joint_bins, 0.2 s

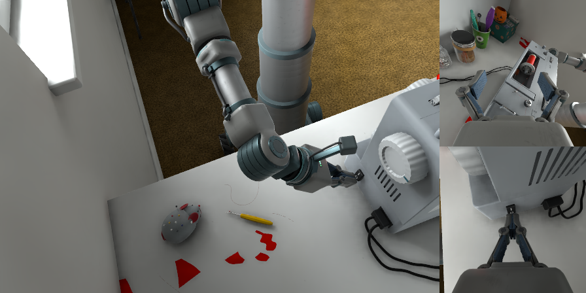R joints 3 -3 -6 70 49 -67 87, 391 -17 780, 12 74 -66, 99 -17 0, 0. L joints 14 54 -28 91 124 -51 118, 484 250 1042, 36 -86 -36, -81 -47 33, 96. Torso joints 558. Camera 602 -247 1379, -52 1 -85, 25 96 -14

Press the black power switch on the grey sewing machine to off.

127 126 127 128 126 130 129 0 127 128 129 128 129 128 127 255 128
